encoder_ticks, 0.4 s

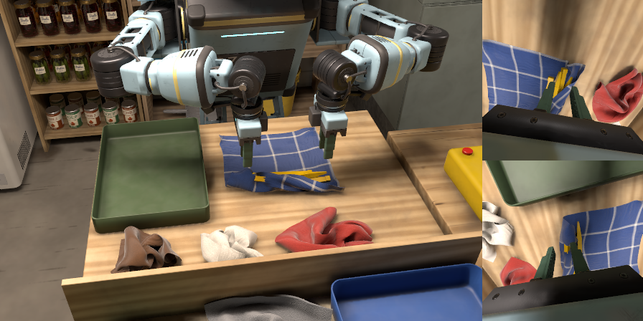R joints 124 21 -86 92 93 -96 -19, 520 -70 107, 0 -1 -100, -100 0 0, 30. L joints 122 29 -84 96 93 -98 -23, 520 119 108, -1 0 -100, 100 0 -1, 30. Torso joints 369. Base. Camera 1441 -201 832, -78 10 -62, 14 99 -1
3455,2292,1072,3094,3110,953,1831,30,3437,2379,1098,3140,3107,938,1786,30,369,0,0,2048

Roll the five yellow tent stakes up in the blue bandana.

3455,2293,1072,3096,3111,953,1832,30,3402,2376,1082,3070,3067,967,1715,30,369,0,0,2048
